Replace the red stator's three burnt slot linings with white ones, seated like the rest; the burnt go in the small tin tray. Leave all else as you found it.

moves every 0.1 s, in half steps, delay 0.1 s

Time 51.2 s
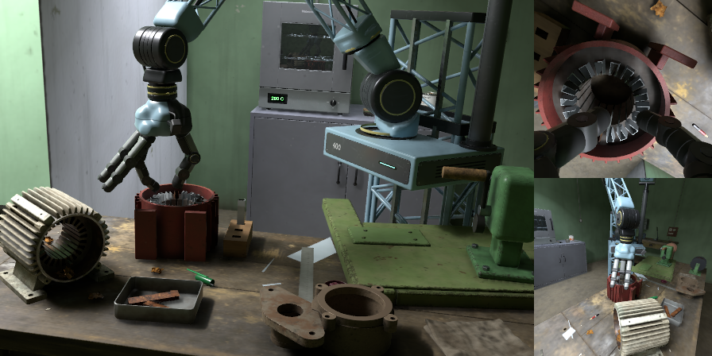C516 R451587538503600503408504462026t500475675i530623659m500524678r470624657e506448608

R501500516499578515500
R503500516501576516500
R503498516504574520500
R505498515506570521500e546480454
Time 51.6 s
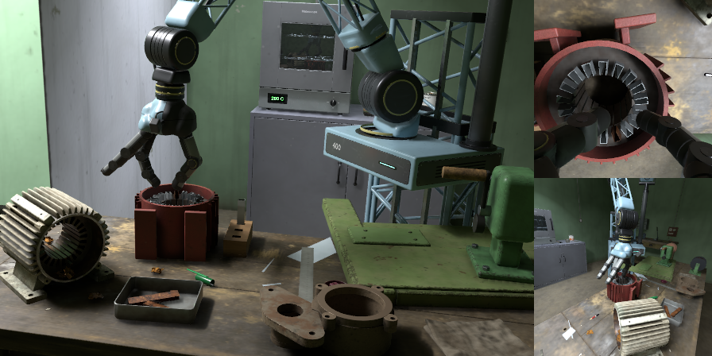C516 R451587542494600503403494524026t500475675i530623659m500524678r470624657e515443602

R507498513510566520500i500503497e539486450
R509502513514562520500e534494443
R508500511516560519500e529500437
R511500512522560520500e522508433
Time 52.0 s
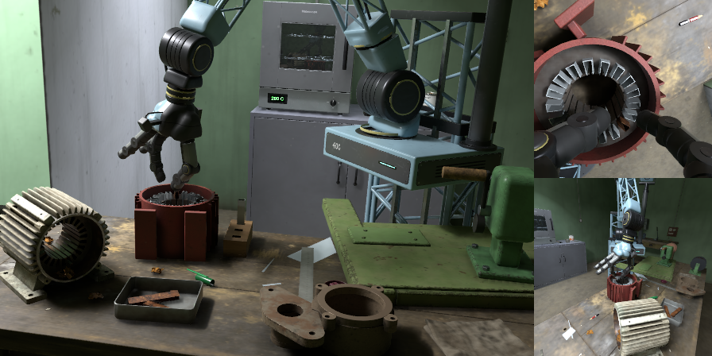C516 R451587545485598513423480561026t500475675i530623659m500524678r470624657e523440592

R509500515526562519500
R509504513530562517500
R509506515534562516500
R509514513529550511500
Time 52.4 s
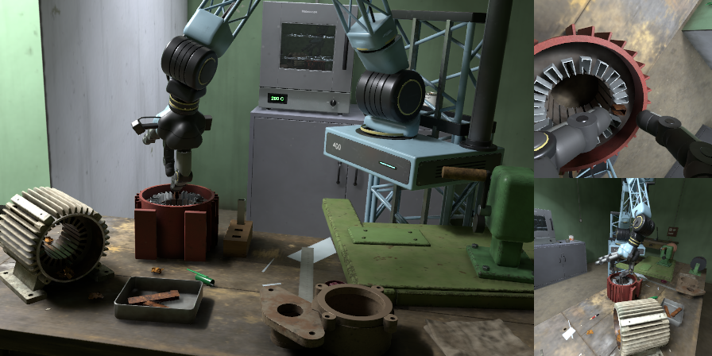C516 R453587548483592536460461583026t500475675i530622659m500524678r470624657e526443578

R505522507520532506500
R503518506511514502500
R501510504506504501500
R502502500
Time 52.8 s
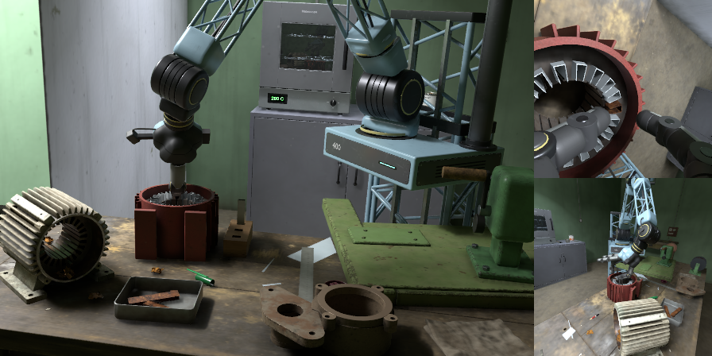C516 R455590551490585552485447583026t500475675i530622659m500524678r470624657e523450568

hold
Ri500502498m500499500
R500506500500500498500t500503501m500495500
R500514500t500504501m500494500
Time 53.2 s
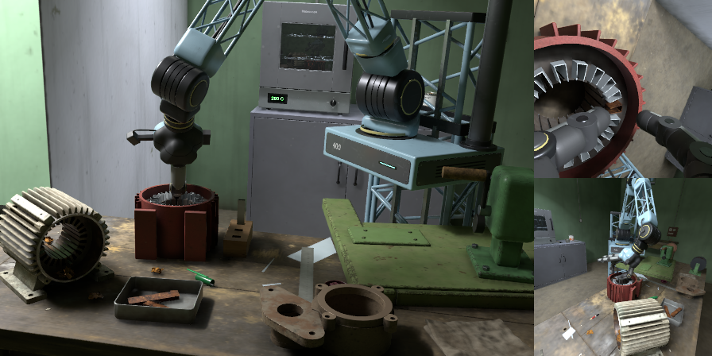C516 R455591551490584553485446583026t500475675i530622659m500524678r470624657e523450567

R500520500t500504500i500503497m500494499
R500520500t500505500m500494500
R500518500t500506500m500494500
R500514500m500495500
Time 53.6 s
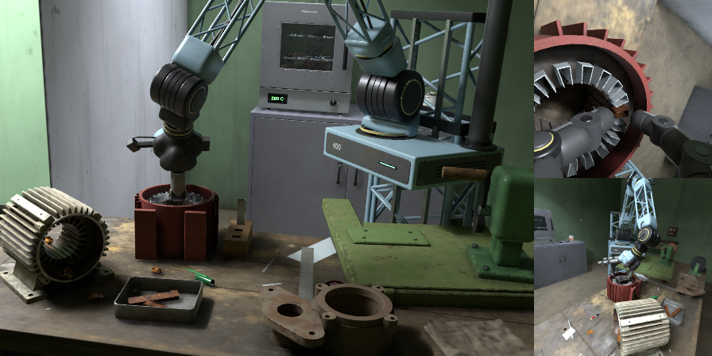C516 R455595550490584553484446583014t500479676i530621660m500517678r470624657e521452565

R500508500t500505500m500494500
Rt500505500m500499500
R500504500t500505500
Rt500505500
Rt500502499i500503497m500493498
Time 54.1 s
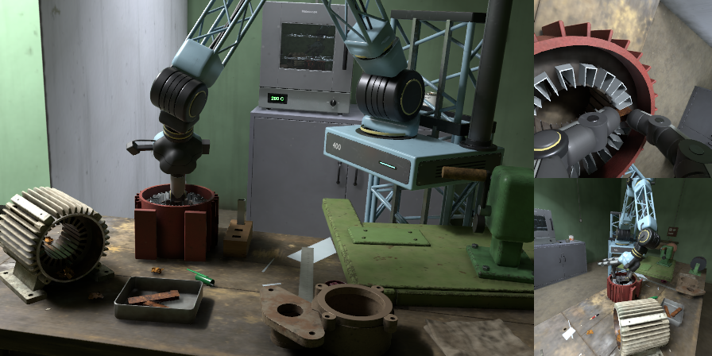C516 R455596550490584553484446583007t500485676i530621660m500515679r470624657e521453565

Rt500504498i500501499m500489496r500497502
R501498504i500498501r500495504e496498511
R500490502i500498502m500489496r500494505
R500464502t500504498i500498501m500489496r500492506
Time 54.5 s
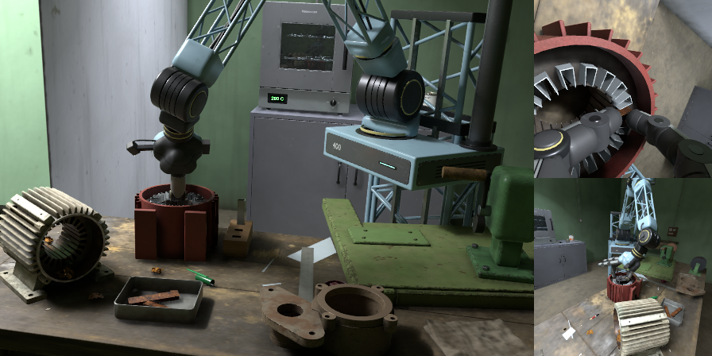C516 R455596550490584553484446583003t500486676i530617663m500513678r470621660e520453565

R500430500t500505497i500499501m500489496r500492506
R500402498498500500500t500506497i500498501m500488495r500492506
R499392496496498499500t500507497i500499501m500488495r500492505
R498398480486488492500i500497502m500487494r500492505
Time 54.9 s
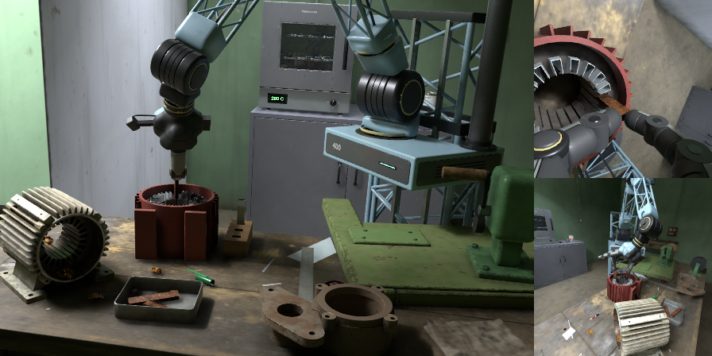C516 R455580550490585552484447583002t500487675i530613667m500512678r470612667e525447570

R500414457471472485500t500508497i500494504m500486494r500492505
R498442439459458479500i500495503r500492505
R499470429455448476500t500506498i500495503r500492504
R495490420456444474500i500495503
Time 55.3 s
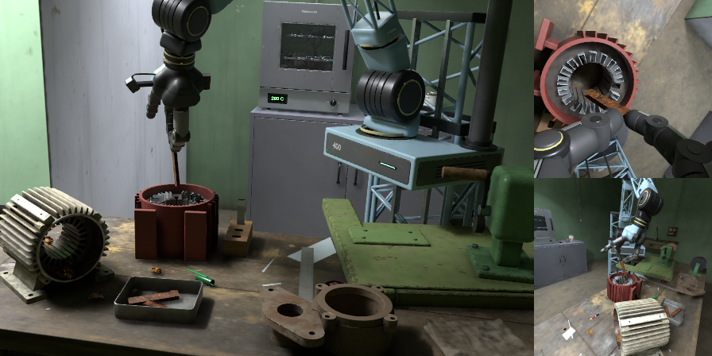C516 R455566542490593535465464587000t500488675i530609670m500512678r470604672e533438583

R495498411458438473500i500494503r500496502e459506541
R494500403461434475500i500495503r500496502e446516535
R495502401464432481500e440524526
R494504397465432486500i500496502
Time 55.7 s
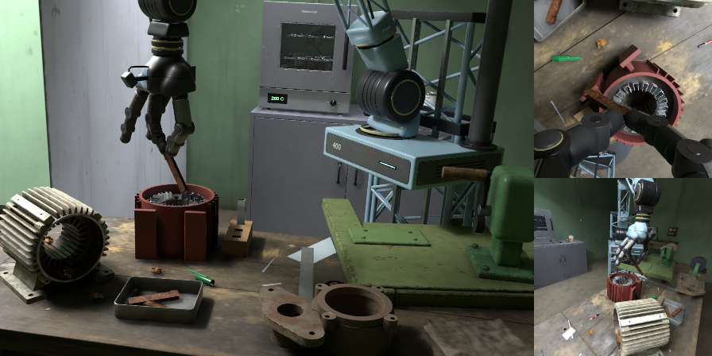C516 R455564521501600501422500563000t500488675i530602673m500512678r470597676e527438591

R498504396464432493500
R496504397463432499500
R496504397460434504500
R497508399457436508500i500498501
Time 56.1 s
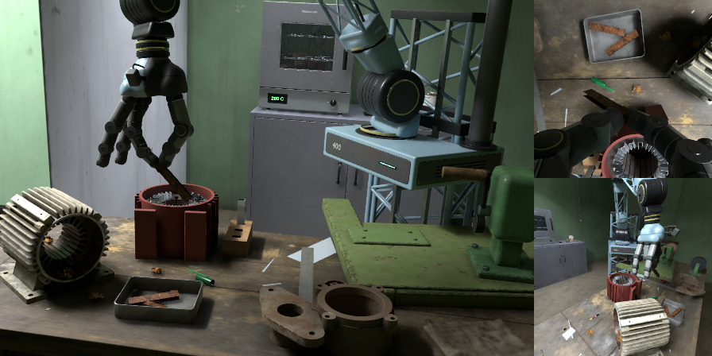C516 R455564502509598483404513523000t500488675i530598675m500512678r470595676e515445593

R498522407453440509500
R498538415451446509500
R497566429455454509500
R498592445461464508500e409590524
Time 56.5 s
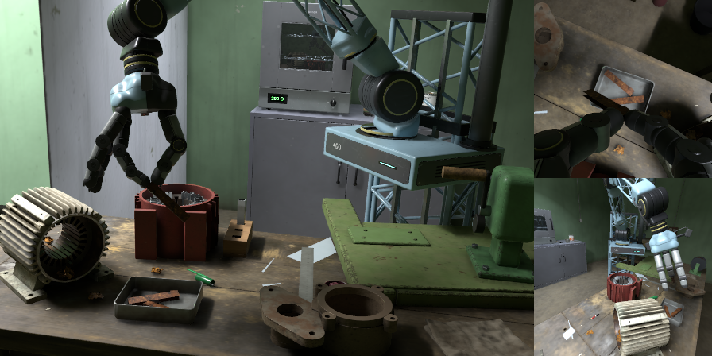C516 R454568480517588456404505472000t500488675i530597676m500512678r470595676e500455598

R501612465472476503500e426584506
R501620485486490501500
R504616497
R504606501
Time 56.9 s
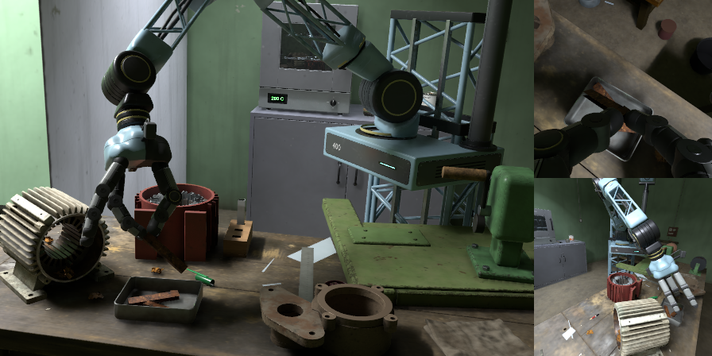C516 R454590474523581446409498458000t500488675i530597676m500512678r470595676e484472599

R502578502
R500546502
R500520502
hold
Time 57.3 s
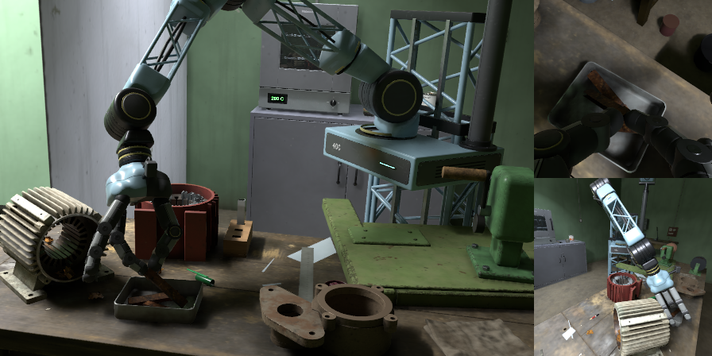C516 R454603474523581445409498459000t500488675i530597676m500512678r470595676e478481597

hold
hold
R500508500t500503499m500490496
R500516500t500501500m500498499
R500518500t500499500m500501500
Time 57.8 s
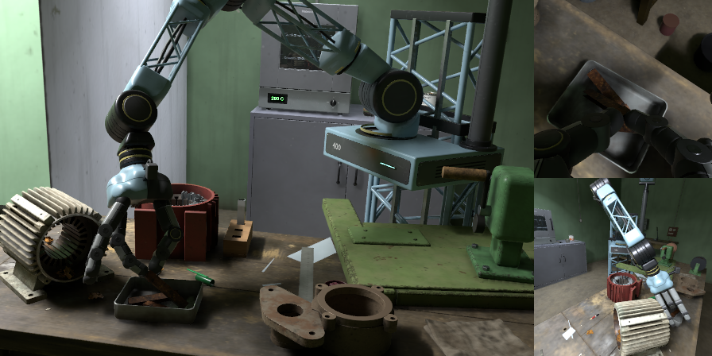C516 R454605474522581445409497459000t500488675i530597676m500512678r470595676e478482597

R500512500498500500500
R500506500t500498500m500500499
R500500500m500501500
R500492500t500495500m500504500
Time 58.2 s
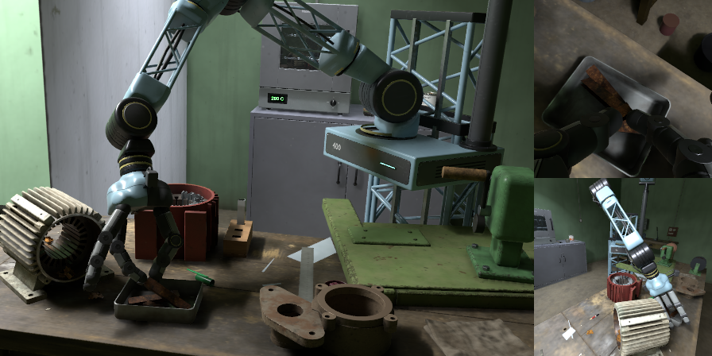C516 R454607474522580445409497459003t500487675i530597676m500514679r470595676e476484597

R500478502500498500500t500491500i500511494m500508499r500512494
R504448511502490502500t500488501i500517490m500510500r500518490
R508420523505478503500t500487501i500520487m500511500r500519489
R520408541509458504500t500489500i500517487m500510500r500515489
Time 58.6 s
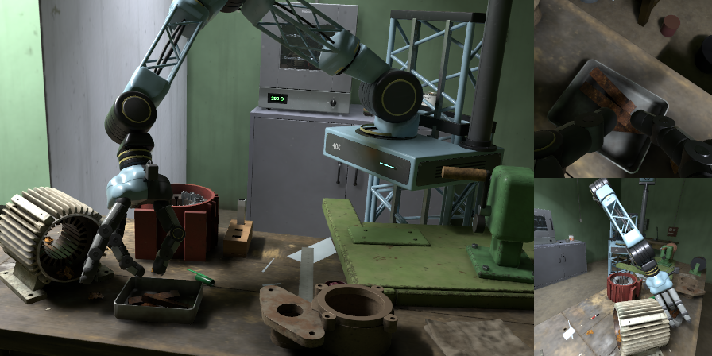C516 R455605474523580445409497458013t500482675i530601674m500518678r470600674e478481598

R527416556511440506500t500492500i500512490r500512490
R531440563512430508500i500508494r500510492
R534468569514428508500
R534488571512426510500i500502498
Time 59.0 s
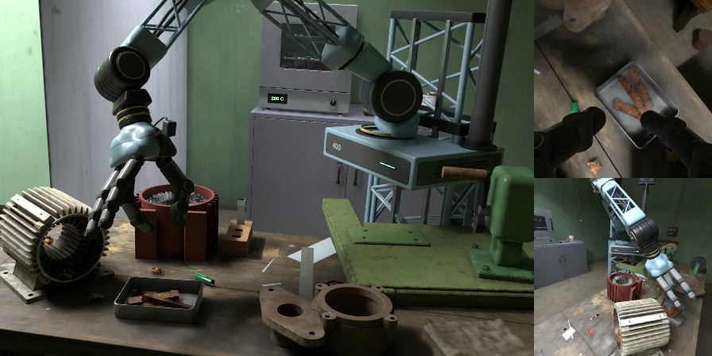C516 R460586485536585462432496426037t500469676i530622659m500529678r470621660e483473601

R536496570511424512500e504496499
R538498572509424513500e507490503
R540500572507426513500e513482504
R540500570505426515500e520474506
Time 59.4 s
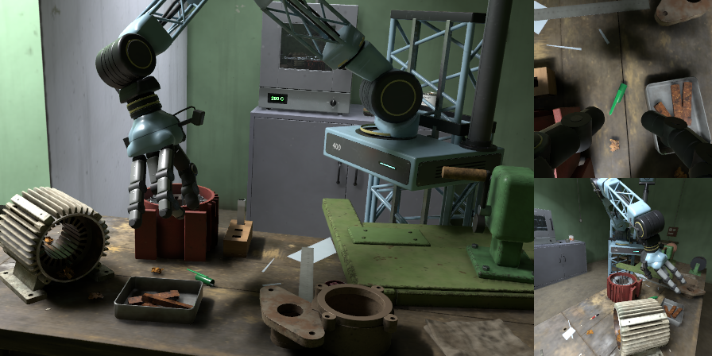C516 R466585499541590485472497404038t500468676i530624657m500530678r470624657e484471602

R540500572503426516500
R540500572501426516500
R541500574499426515500
R541498574497426515500r500500499
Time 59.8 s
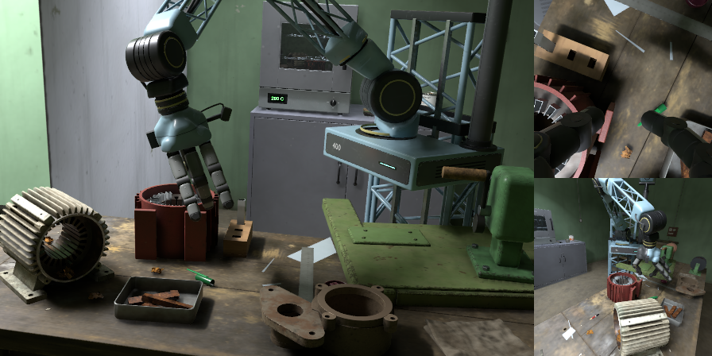C516 R475585516530595508531498405038t500468676i530624657m500530678r470624657e489464605

R541498574494426513500e536458548
R541498574492426512500r500501499
R541498574492428510500r500505496
R541498574489430508500r500505496
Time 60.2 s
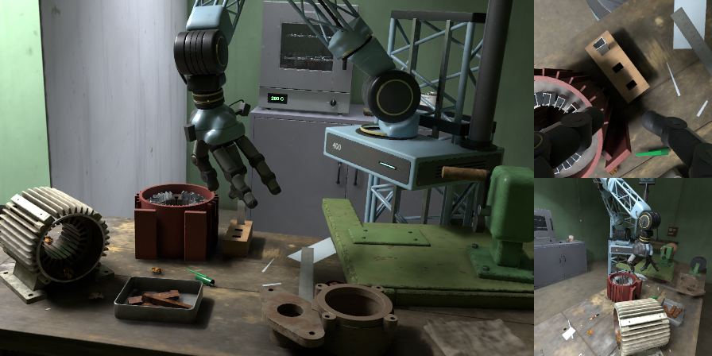C516 R482585530515598515571500429038t500468676i530624657m500530678r470621660e497455615

R538502572487432509500r500503497e543466575
R533516567489438506500e530482572
R529530556490446502500e513496559
R519536535494464499500r500503498e499506535
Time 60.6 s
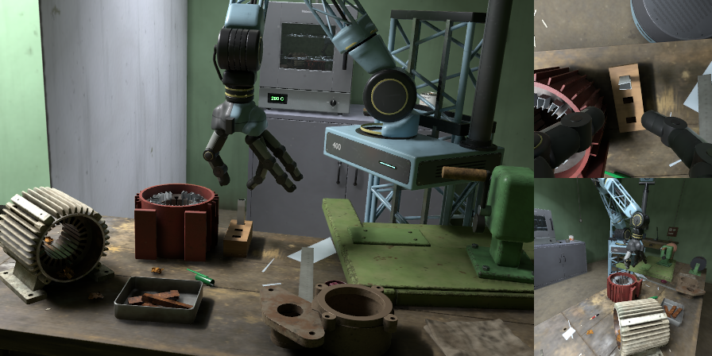C516 R490586547500599510597502478038t500468676i530624657m500530678r470623658e506448630

R510530519496482501500e490508514
R503520506r500502498e490508502
Re496504499
hold
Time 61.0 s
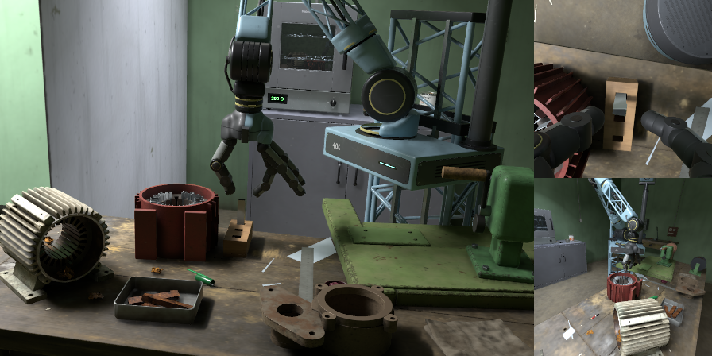C516 R492593552498600507600502495038t500468676i530624657m500530678r470625657e505449634

R500498500
R500500500t500501500m500499500
R494512499500502498500t500505500m500495500
R489524498501504496500t500508500m500492500
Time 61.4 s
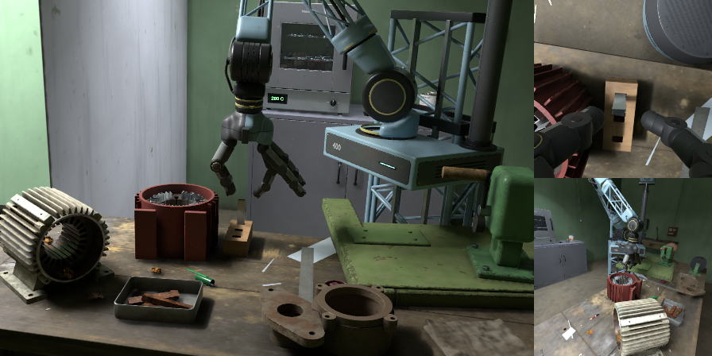C516 R492593552498600507600502495038t500468676i530624657m500530678r470625657e505449634

R489530498501504496500t500511500m500489500
R496526501500502498500t500512500m500488500
R500518500t500502499i500500501m500496499r500499501
R500510500t500501500m500499500r500499500
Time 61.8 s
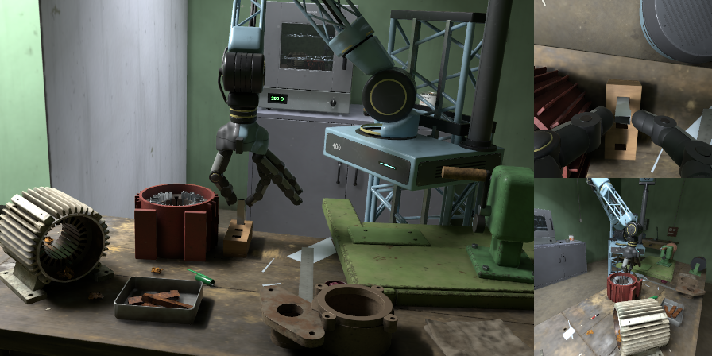C516 R491599552501600507600500493015t500479676i530624657m500518678r470625657e500453633

Rt500502500m500496499
Rt500506498i500495504m500491497r500496503
R500492502t500509497i500493506m500486495r500494505
R500480500i500493506r500493506
